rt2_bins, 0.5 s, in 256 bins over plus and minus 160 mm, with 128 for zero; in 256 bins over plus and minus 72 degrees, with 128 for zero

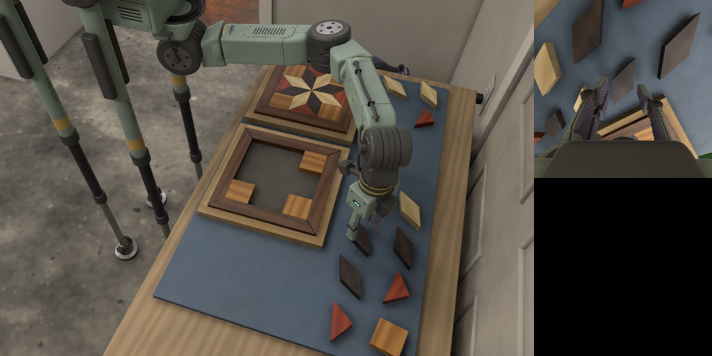R 748 -289 64, 0 0 -100, -56 -83 0, 47. Base. Camera 716 -825 878, -19 58 -79, 95 31 0

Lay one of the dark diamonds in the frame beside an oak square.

0 128 128 115 128 128 128 156 128 128 128
